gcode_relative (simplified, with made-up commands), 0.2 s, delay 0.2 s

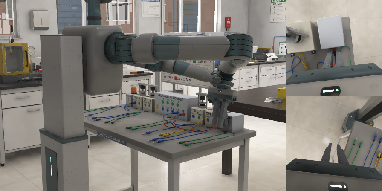R 465 -374 118, -25 -4 -97, -18 98 1, 23. L 727 -190 50, 26 1 -97, 1 -100 -1, 11. Base. Camera -831 -1515 542, 60 78 -17, 79 -61 -1

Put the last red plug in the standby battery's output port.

T1 G91 G1 X-0.4 Y4.3 Z-0.1
T2 G91 G1 X-0.9 Y-0.3 Z3.0 A0.0 B0.0 C0.0 S23.5
